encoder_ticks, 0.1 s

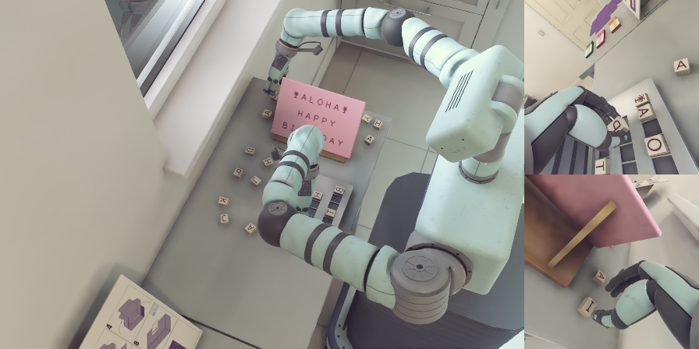R joints 58 54 -62 50 141 -71 -70, 576 -339 60, 11 -2 -99, 22 98 0, 32, tips 12 17 104, 18 62 105, 4 62 105. L joints 83 10 -92 77 140 -132 -113, 363 9 59, 0 0 -100, 38 -92 0, 17, tips 13 -24 104, 18 -53 105, 3 -54 105. Torso joints 288. Base. Camera 134 608 1403, 24 -43 -87, -92 -39 -6
2710,2667,1345,2618,3655,1244,1247,32,12,17,104,18,62,105,4,62,105,2990,2158,1000,2929,3642,543,762,17,13,-24,104,18,-53,105,3,-54,105,288,0,0,2048

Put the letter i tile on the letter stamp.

2707,2665,1346,2620,3650,1252,1243,32,12,17,104,17,62,105,4,61,105,2978,2151,990,3001,3575,504,701,2,13,-28,103,18,-49,104,3,-53,104,288,0,0,2048
